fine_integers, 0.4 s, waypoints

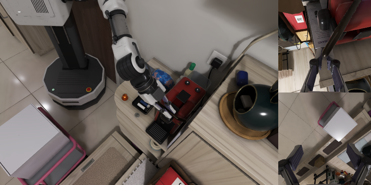R 564 -247 423, 0 0 -100, 0 100 0, 96. L 738 638 257, 37 63 -68, -68 68 26, 10. Camera 979 486 794, -51 8 -86, 4 100 6
56380,-24716,42273,2,-31382,1,9600,73835,63759,25658,-8058,22925,6834,981

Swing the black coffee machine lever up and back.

56320,-24689,42347,5,-31407,1,9600,69298,68194,29181,-9119,22116,4088,3
